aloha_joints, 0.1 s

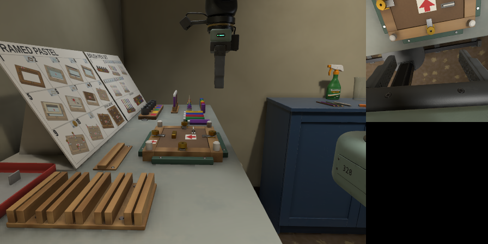R joints -6 23 -62 122 26 50 114, 315 -291 177, 0 0 -100, -10 -100 0, 100. Torso joints 514. Base. Camera 392 326 219, 2 -97 -23, -100 -2 0
[-0.105, 0.397, -1.076, 2.134, 0.460, 0.870, 1.990, 0.91, 0.514, 0.000, 0.000, 0.000]

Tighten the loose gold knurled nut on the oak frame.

done
